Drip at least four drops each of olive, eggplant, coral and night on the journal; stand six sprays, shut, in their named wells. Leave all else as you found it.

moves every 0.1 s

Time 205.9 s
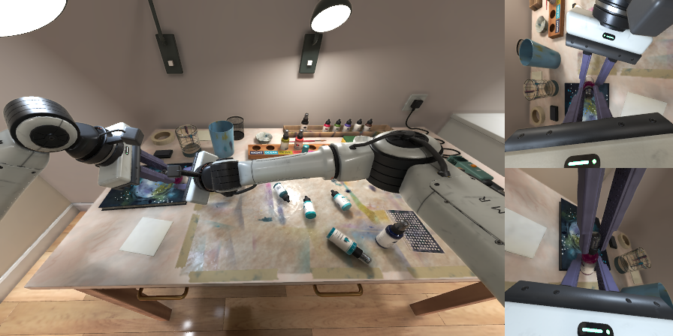C542 R441600347432555548517448584033e560546306 L441588339522585548522543413023e381572263 E498542

L500499499500500500500
hold
hold
L497490494
L494479488
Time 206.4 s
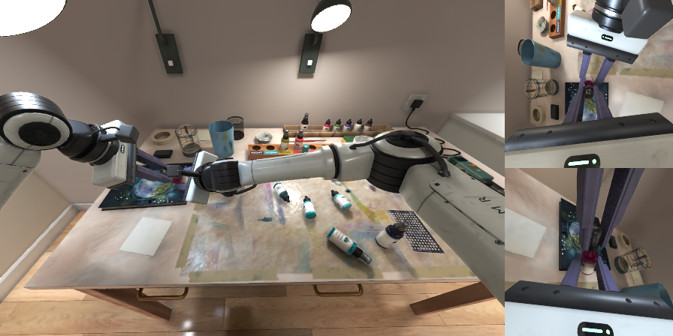C542 R441600347432555548517448584033e560546306 L440585337522585548523543413023e380571263 E498542

L493469483
L492466482
L491474486e493482499
L490485494500499502500e492482497
L479496508500496507500e493483499
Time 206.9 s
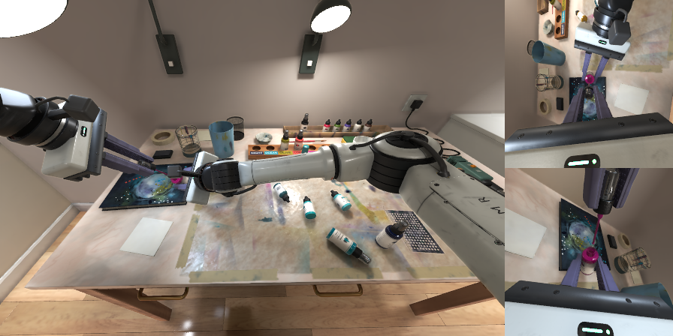C542 R441600347432555548517448584033e560546306 L434572331519585549523544413023e376563262 E498542

L467504520500494511500
L458512526501492513500
L455519528501491515500
L455521528501491515500
L460519526502492514500
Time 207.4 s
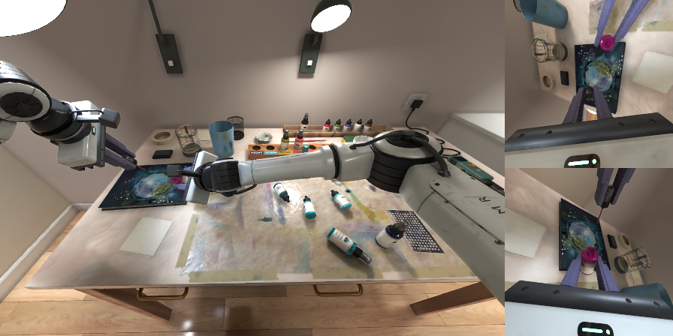C542 R441600347432555548517448584033e560546306 L411580345490586549524550417023e376560263 E498542

L473513517502495510500
L487507508501498505500
L496503502500499502500
L500501500
L502500499
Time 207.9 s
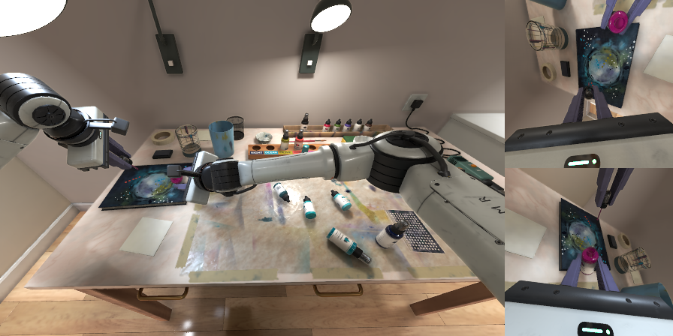C542 R441600347432555548517448584033e560546306 L406583349482585550523553418023e376561263 E498542

hold
L501500499
L501500498
hold
L501500499
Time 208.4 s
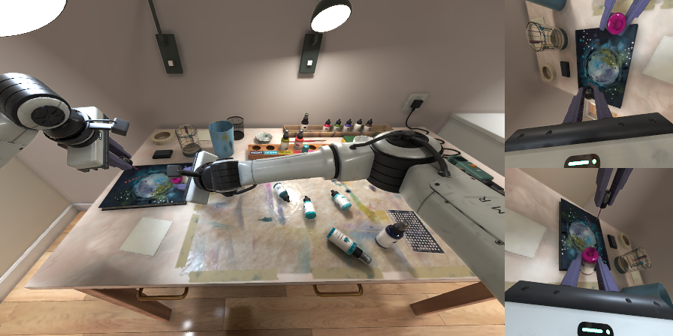C542 R441600347432555548517448584033e560546306 L406583348482585550523553418023e376561263 E498542

L501500499
L501500499
L501500499
L501500498
hold
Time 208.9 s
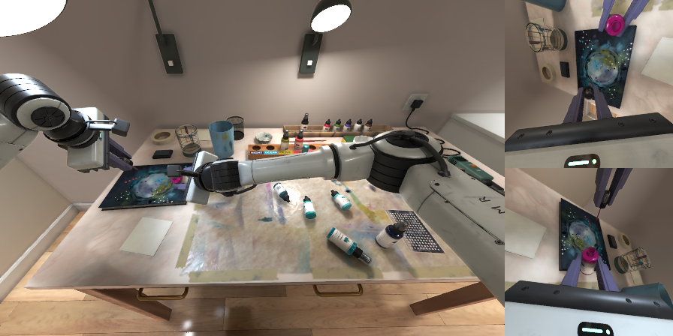C542 R441600347432555548517448584033e560546306 L407583347482585550523553418023e376561263 E498542

L500500499
L501500499
L501500499
L501500499
L501500499
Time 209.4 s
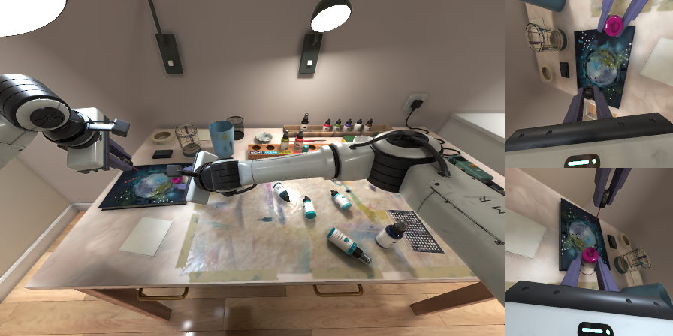C542 R441600347432555548517448584033e560546306 L407583347482585550523553418023e376561263 E498542

L501500499
L501500499
L501500499
L501500499
L501500498
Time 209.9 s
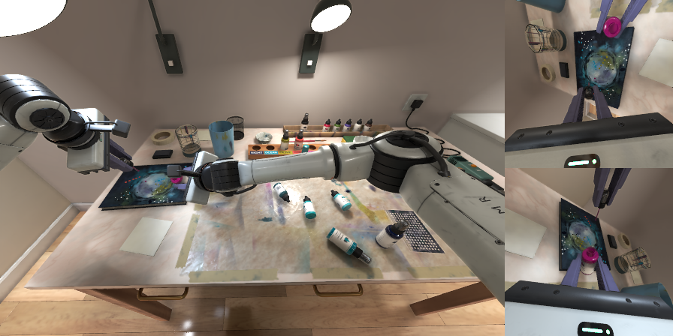C542 R441600347432555548517448584033e560546306 L408583346482585550523553418023e376561263 E498542

hold
L501500499
L501500499
L501500499
hold
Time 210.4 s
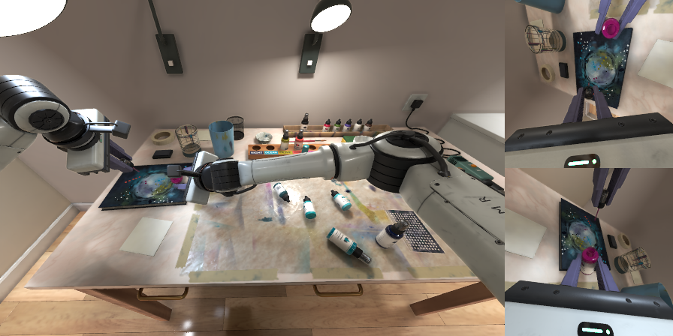C542 R441600347432555548517448584033e560546306 L408583345482585550523553418023e376561263 E498542

L500500499
L501500498
hold
L501500499
hold
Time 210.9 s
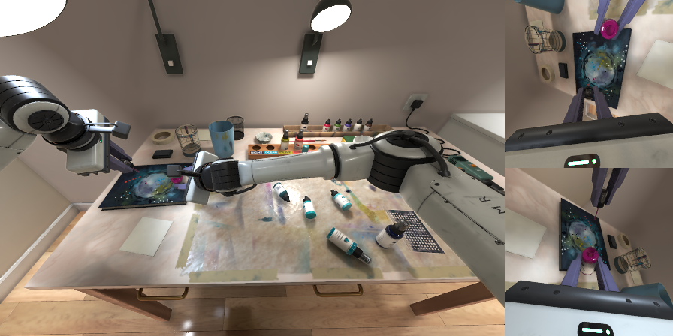C542 R441600347432555548517448584033e560546306 L409583345482585550523553418023e376561263 E498542

L501500499
L501500499
L501500498
hold
L500500499
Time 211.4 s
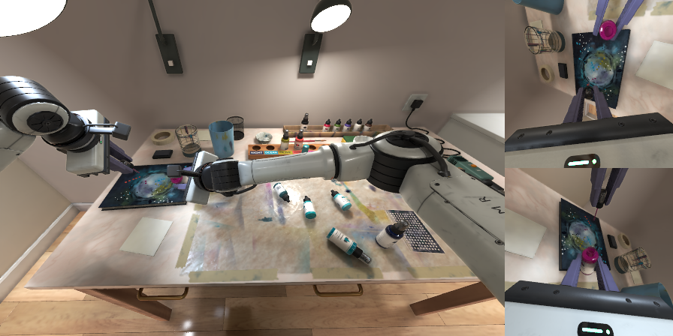C542 R441600347432555548517448584033e560546306 L409583344482585550523553418023e376561262 E498542

L501500499
hold
L501500499
hold
L500500499
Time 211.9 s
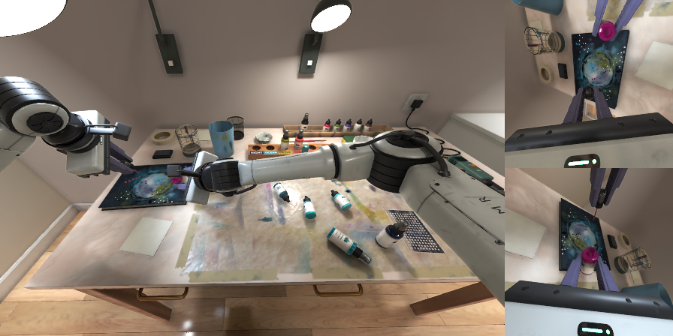C542 R441600347432555548517448584033e560546306 L410583344482585550523553418023e376561262 E498542

L500500499
L501500499
hold
hold
hold
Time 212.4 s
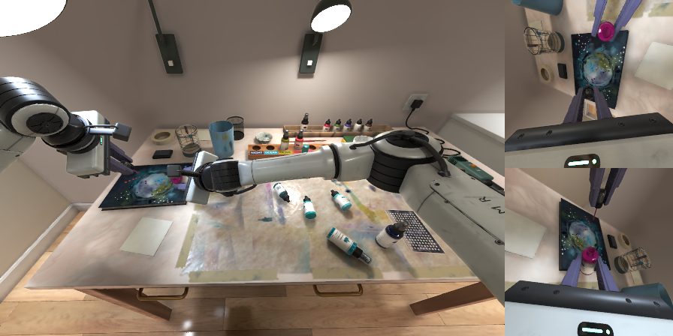C542 R441600347432555548517448584033e560546306 L410583343482585550523553418023e376561262 E498542

L500499499
hold
L501499499
hold
L501500499
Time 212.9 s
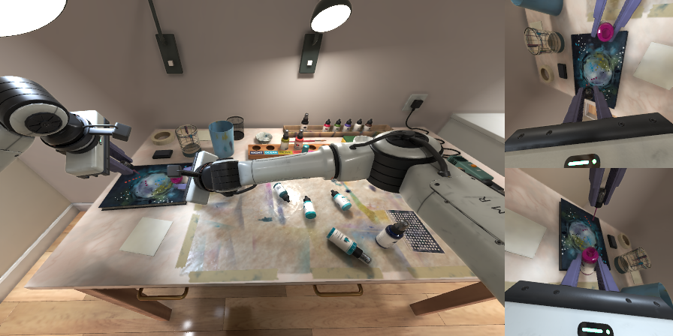C542 R441600347432555548517448584033e560546306 L410583343482585550523553418023e376561262 E498542

hold
hold
L501500499
hold
L501500499
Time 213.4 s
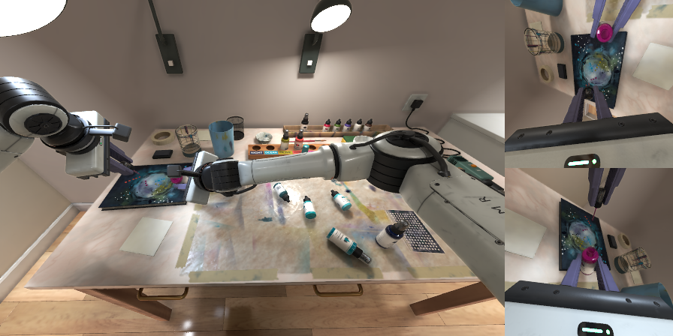C542 R441600347432555548517448584033e560546306 L410583342482585550523553418023e376561262 E498542

hold
L501500499
hold
hold
L500500499
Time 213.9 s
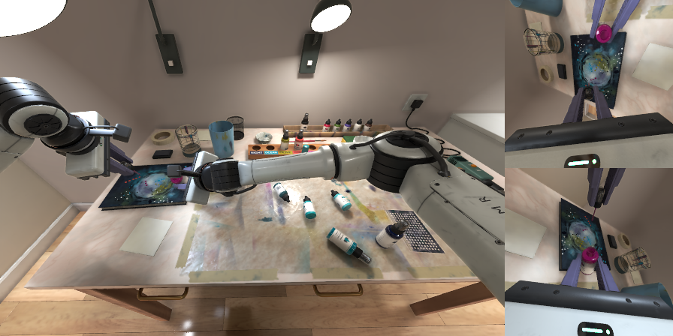C542 R441600347432555548517448584033e560546306 L411583342482585550523553418023e376561262 E498542

hold
L501500499
L501500499
hold
L500500499
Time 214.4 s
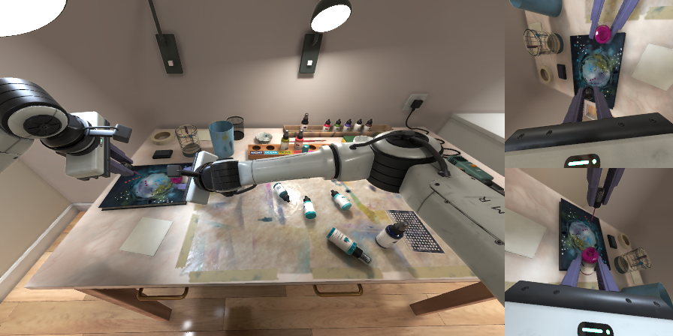C542 R441600347432555548517448584033e560546306 L411583342482585550523553418023e376561262 E498542

hold
hold
L501500499
hold
hold
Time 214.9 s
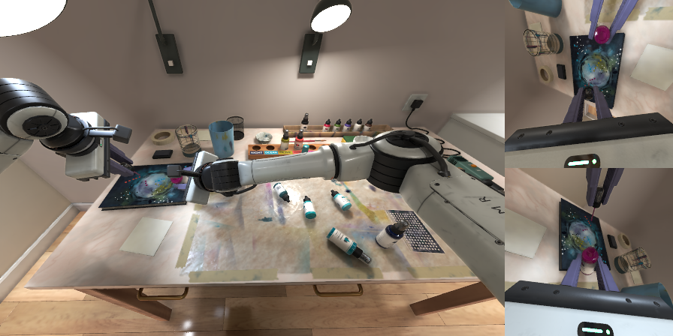C542 R441600347432555548517448584033e560546306 L411583341482585550523553418023e376561262 E498542

hold
L500500499
hold
L501499499
hold
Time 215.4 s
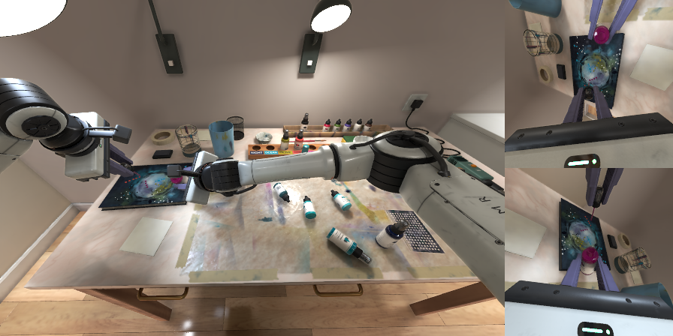C542 R441600347432555548517448584033e560546306 L412583341482585550523553418023e376561262 E498542

hold
hold
L500500499
hold
hold
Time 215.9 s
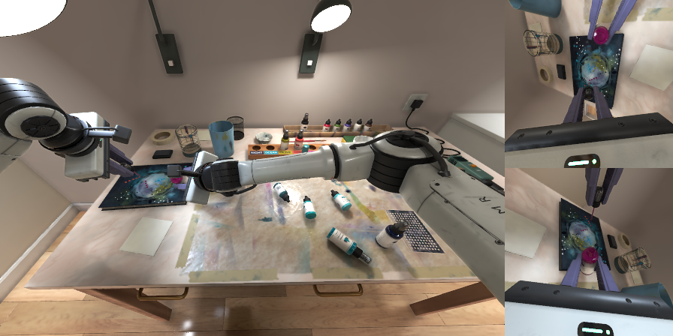C542 R441600347432555548517448584033e560546306 L412583341482585550523553418023e376561262 E498542

L501500499
hold
hold
hold
hold
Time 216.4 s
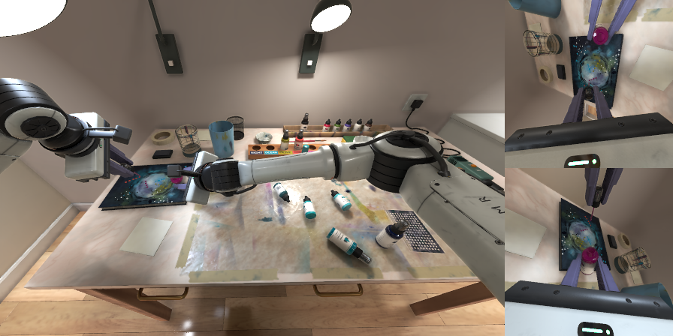C542 R441600347432555548517448584033e560546306 L412583340482585550523553418023e376561262 E498542

L501500499
hold
hold
hold
L500500499
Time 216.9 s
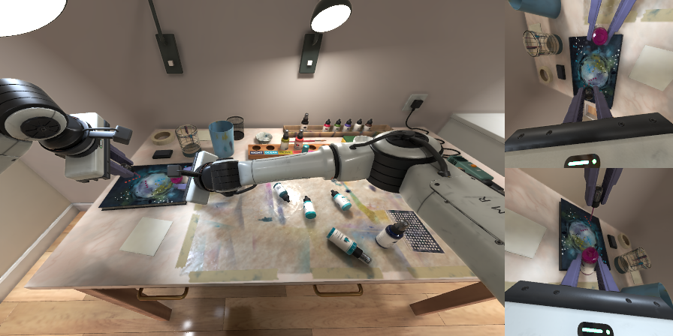C542 R441600347432555548517448584033e560546306 L412583340482585550523553418023e376561262 E498542

hold
hold
L501500500
L501500499
hold
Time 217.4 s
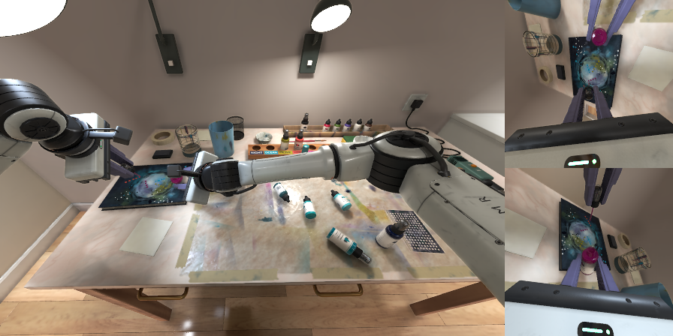C542 R441600347432555548517448584033e560546306 L412583340482585550523553418023e376562262 E498542

hold
hold
L501500499e498498498
Le498498498
hold
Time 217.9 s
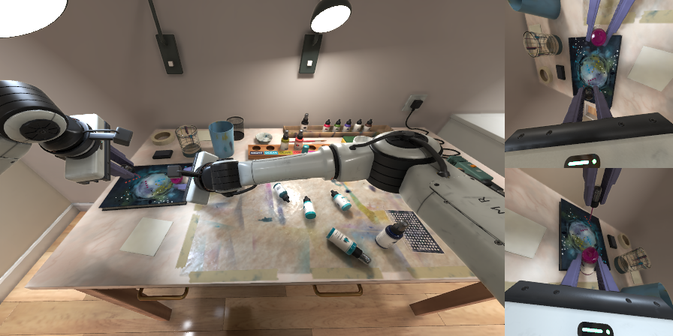C542 R441600347432555548517448584033e560546306 L413583339482585550523553418023e375561262 E498542

hold
L500501499
L501500499
L505497498500502498500
L508494497500503496500
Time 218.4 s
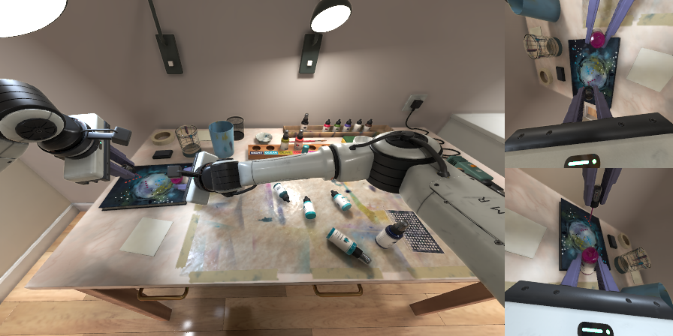C542 R441600347432555548517448584033e560546306 L414582338485585550522552418023e375561261 E498542

L506495498
hold
hold
hold
L514490496500504493500
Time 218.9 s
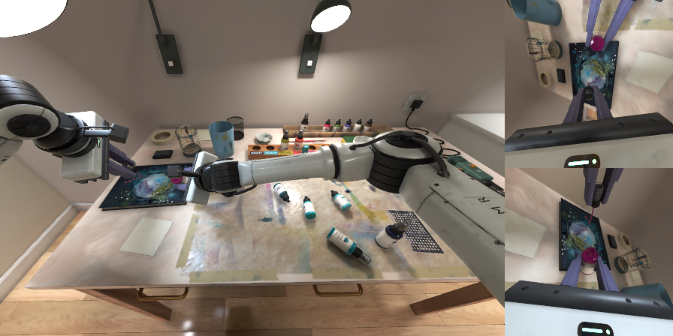C542 R441600347432555548517448584033e560546306 L416581338488586550523552417023e375561262 E498542

L529481492499508486500
L536478488499509483500
L536481487499509484500
L532489486499508487500
L525496487499506490500
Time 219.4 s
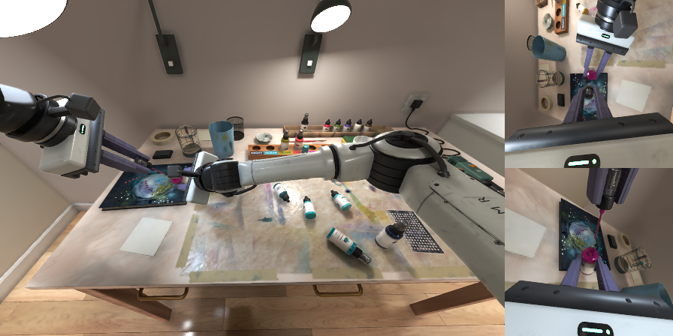C542 R441600347432555548517448584033e560546306 L434572331519585548522544413023e376561262 E498542

L514500492
L504500497
L501500500
hold
hold
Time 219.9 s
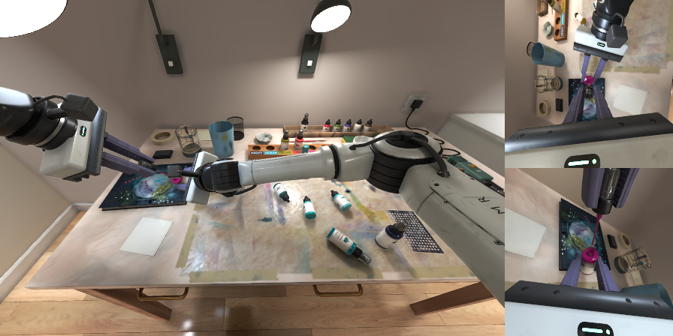C542 R441600347432555548517448584033e560546306 L436572330522585548522543413023e376562262 E498542

hold
L501505503
L503512506e498502497
L506520511e500506498
L507526515500500499500e504512499
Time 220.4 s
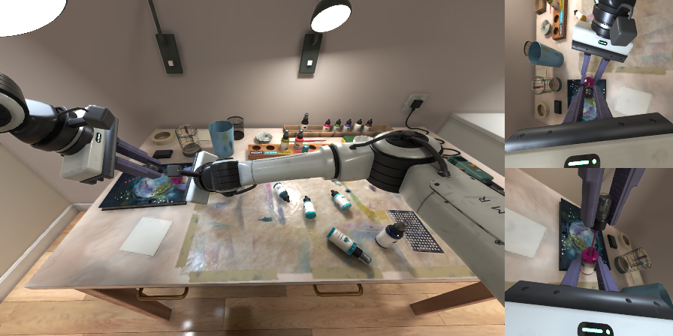C542 R441600347432555548517448584033e560546306 L438578334522585548522543413023e376563262 E498542

L507527515e506514500
L506523513
L504513507
L501505502
L500500500
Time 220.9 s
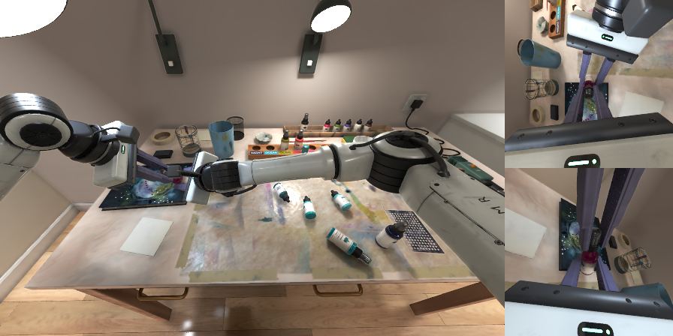C542 R441600347432555548517448584033e560546306 L440587338523585548523543413023e378568262 E498542

hold
hold
hold
L501503501
L502506503501501501500
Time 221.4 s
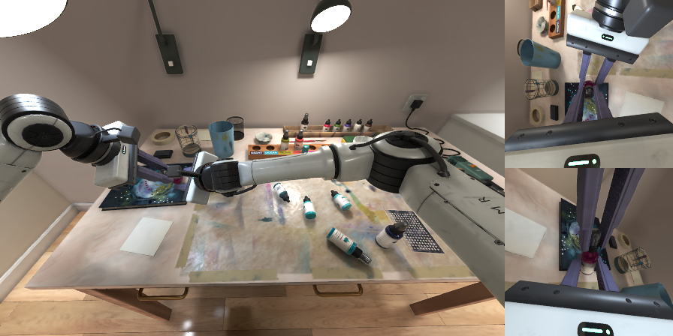C542 R441600347432555548517448584033e560546306 L440587339522585548522543413023e378569262 E498542

L503508505
L503508505501503502500
L502505503505519510500
L500502501509537521500
L500501500511545526500
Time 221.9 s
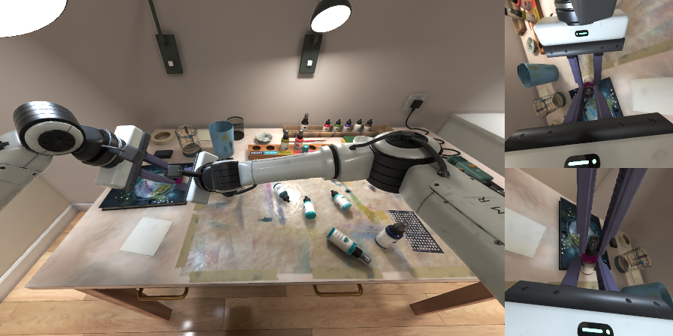C542 R441600347432556548517448584033e560546306 L441590340522585548479552418023e378568262 E498542

L500502500512547526500
L500502500512547526500
L500501500512546526500
L500501500512546526500
L501502501512547527500
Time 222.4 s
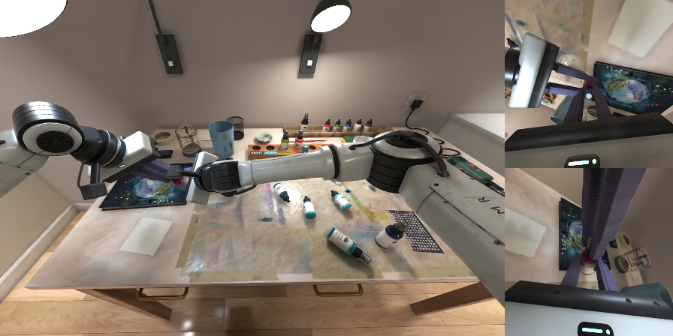C542 R441600347432556548517448584033e559546306 L441590340523585548407534484023e376563261 E498542

L500502501512547527500
L500502500512546526500
L500501500512546526500
L500502500512546527500
L501502501512546527500
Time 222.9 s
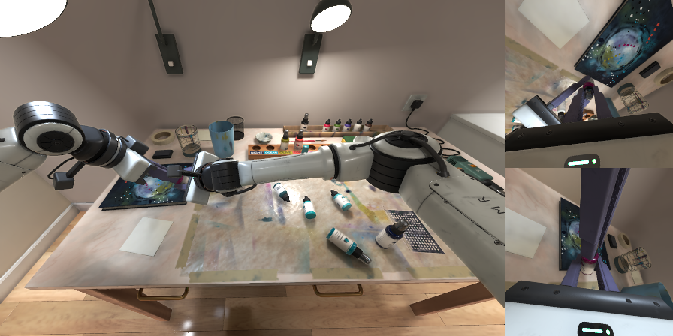C542 R441600347432555548517448584033e559546306 L441590340523585548427482566023e374560260 E498542

L500502500512547527500
L500502500512547526500
L500501500512546526500
L500501501512546526500e498492500
L501502501512547527500
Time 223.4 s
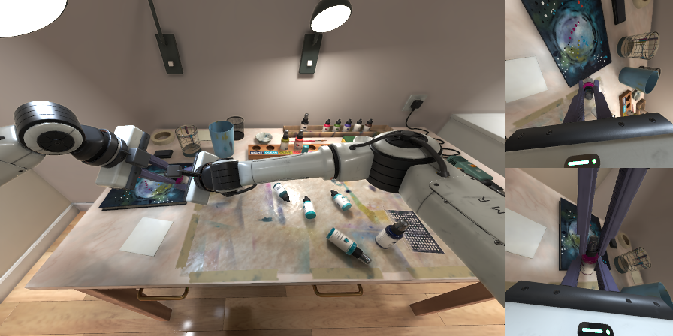C542 R441600347432556548517448584033e559546306 L441590340523585548519448583023e373556260 E498542

L500502500512547527500
L500502500512546526500
L500501501512546526500
L500501501512547526500
L500501501512547526500
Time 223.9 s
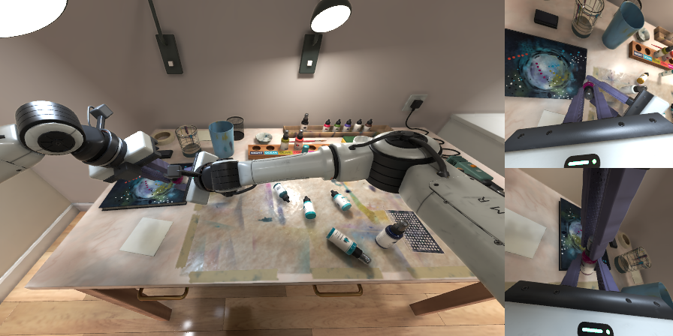C542 R441600347432556548517448584033e559546306 L441590340522585548592466518023e372554260 E498542

L500502500513547526500
L501502500513547526500
L501501500511543525500
L501501501507527515500
L501501501502510505500
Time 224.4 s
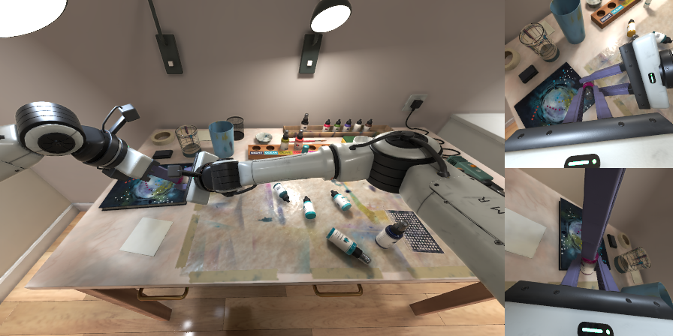C542 R441600347432555548517448584033e560546306 L441590340522585548587505450023e372552259 E498542

hold
L500501500
L500501500500499500510
L500502500500499500508
hold
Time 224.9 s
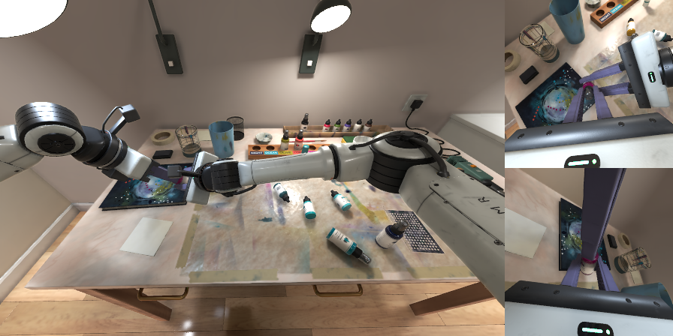C542 R441600347432555548517448584033e559546306 L441590340522585548587506450023e372552259 E498542

L501502501499500499500
hold
L500499500
L500499499499496498500
L500499500495480489500
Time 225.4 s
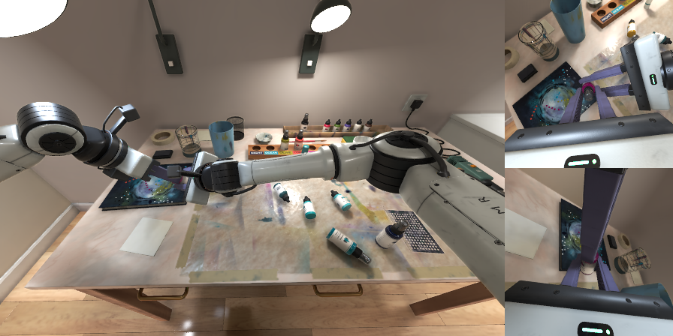C542 R441600347432555548517448584033e560546306 L441591340523585548590501456031e372552260 E498542

L500500500490463480500
L499500500488455475500e500501500
L500500500488454474500
L500500500488454474500
L500500500488453474500
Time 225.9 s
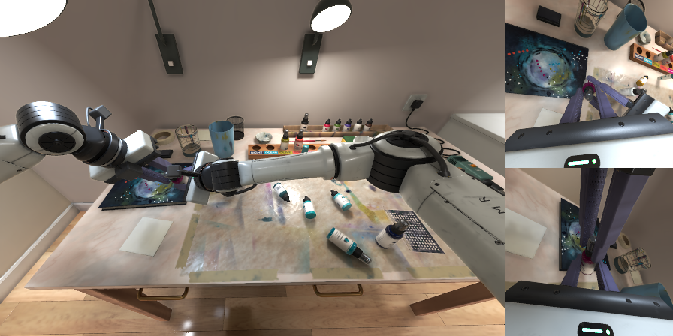C542 R441600347432555548517448584033e560546306 L441590340522585548581456539031e372553260 E498542

L500500500488453474500
L500500500487454474500
L500500500487454473500
L500500500488453474500
L500500500488453474500
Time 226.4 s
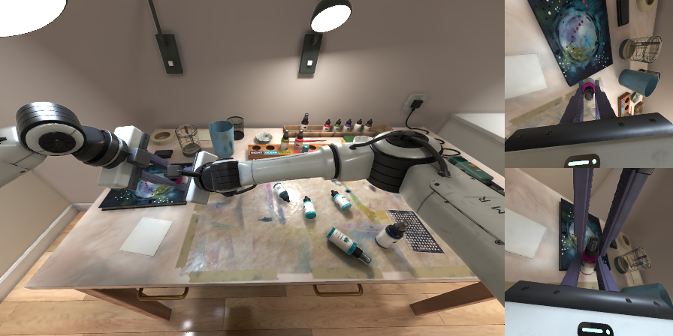C542 R441600347432555548517448584033e560546306 L441590340522585548494452588031e373557260 E498542

L500499500488454474500e502503501
L500500499487454474500
L500500500487453474500
L500500500487453474500
L500500500488454474500
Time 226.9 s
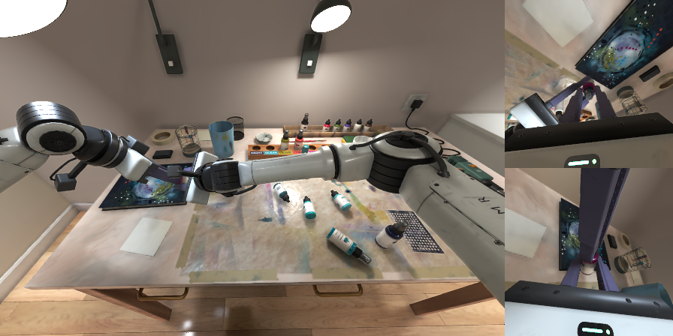C542 R441600347432555548517448584033e560546306 L441590340522585548413495549031e374560261 E498542

L500500500488454474500
L500500500488453474500e502505501
L500500500488453474500
L500500500488454473500
L500500500488454473500
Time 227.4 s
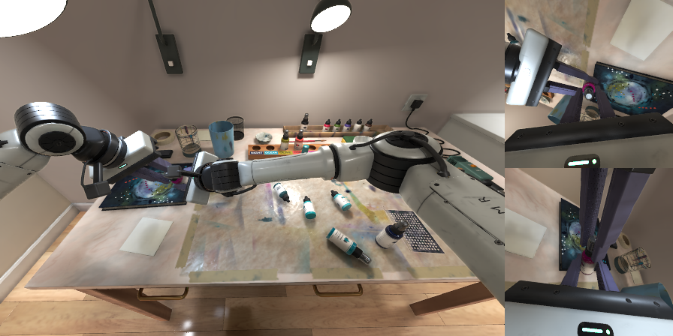C542 R441600347432555548517448584033e560546306 L441590340523585548418543462031e376563261 E498542

L500500500487454474500
L501500500487454474500
L500500500487453474500
L500500500488453474500e503507501
L500500500489457476500
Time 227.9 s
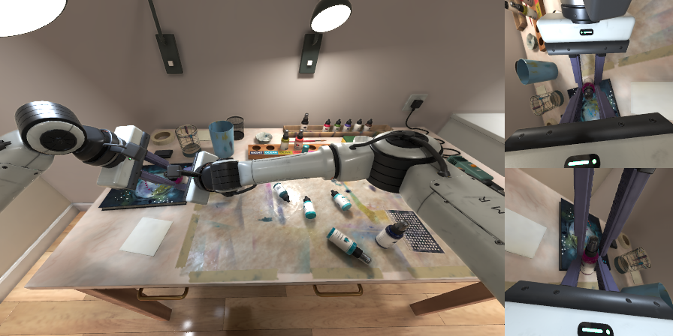C542 R441600347432555548517448584033e560546306 L441590340522585548504548412031e378568262 E498542

L500499500493473485500
hold
L500500500500499499500
L500500500500500500494
hold
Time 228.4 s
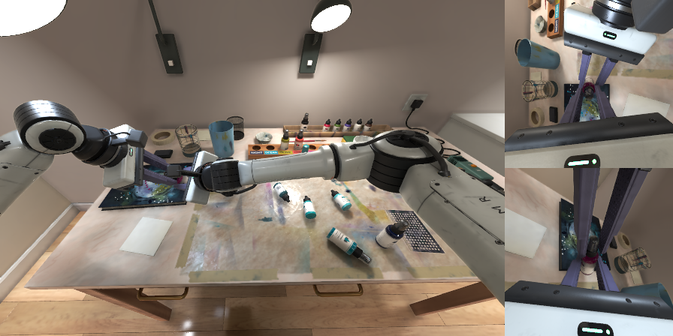C542 R441600347432555548517448584033e560546306 L441590340522585548522543413031e379569262 E498542

hold
hold
hold
L500500500500500500494
hold
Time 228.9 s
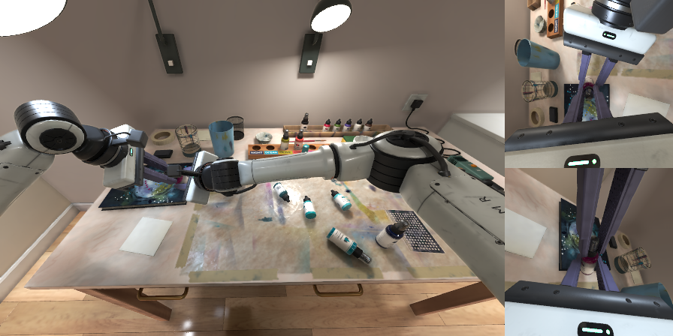C542 R441600347432555548517448584033e560546306 L441590340522585548522543413023e379569263 E498542

hold
hold
L500500500500500500494
hold
hold
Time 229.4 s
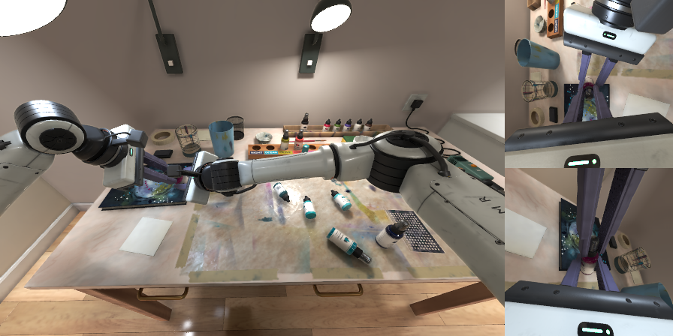C542 R441600347432555548517448584033e560546306 L441590340522585548522543413023e379569263 E498542

L500500500506520511500
L500500500511540522500
L500500500512546526500
L500500500512546526500
L500500500512546526500
